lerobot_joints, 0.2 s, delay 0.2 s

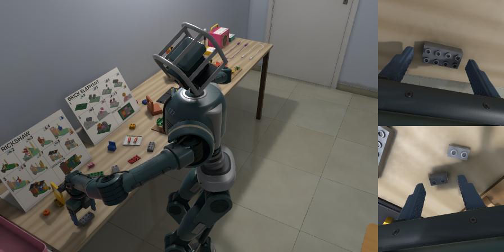R joints 110 132 -114 74 -101 77 -75, 22 -724 51, 0 -1 -100, -35 94 -1, 54. L joints 86 39 -113 84 89 -65 13, 503 233 36, 0 1 -100, -54 -84 -1, 86. Torso joints 403. Base. Camera 36 1194 1194, 1 -81 -59, -100 0 -2
{"right_j1.pos": 109.5, "right_j2.pos": 132.1, "right_j3.pos": -113.9, "right_j4.pos": 73.6, "right_j5.pos": -100.5, "right_j6.pos": 77.1, "right_j7.pos": -75.2, "right_grip.pos": 49, "left_j1.pos": 86.4, "left_j2.pos": 39.1, "left_j3.pos": -113.4, "left_j4.pos": 84.2, "left_j5.pos": 89.3, "left_j6.pos": -64.7, "left_j7.pos": 13.0, "left_grip.pos": 78, "t1.pos": 403.1, "forward.pos": 0.0, "left.pos": 0.0, "turn_left.pos": 0.0}

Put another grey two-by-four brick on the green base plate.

{"right_j1.pos": 109.5, "right_j2.pos": 132.1, "right_j3.pos": -113.9, "right_j4.pos": 73.6, "right_j5.pos": -100.5, "right_j6.pos": 77.1, "right_j7.pos": -75.2, "right_grip.pos": 49, "left_j1.pos": 84.8, "left_j2.pos": 38.5, "left_j3.pos": -113.5, "left_j4.pos": 83.4, "left_j5.pos": 88.3, "left_j6.pos": -63.5, "left_j7.pos": 13.3, "left_grip.pos": 42, "t1.pos": 403.1, "forward.pos": -0.1, "left.pos": 0.0, "turn_left.pos": 0.0}
